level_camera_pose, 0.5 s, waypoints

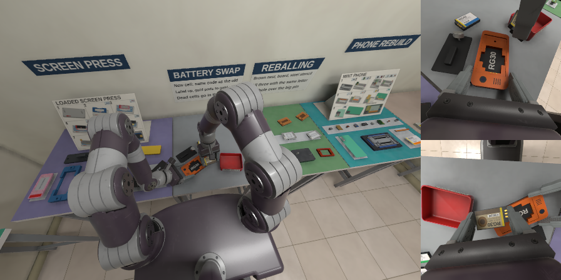R -2 659 341, 6 98 -18, -92 -1 -38, 70. L -126 711 307, 59 64 49, 63 0 -77, 77. Base. Camera 733, 0 81 58, 100 0 0
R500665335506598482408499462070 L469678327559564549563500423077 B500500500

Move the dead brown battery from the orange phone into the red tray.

R527665339500589454400500500061 L469678327559564549563500423067
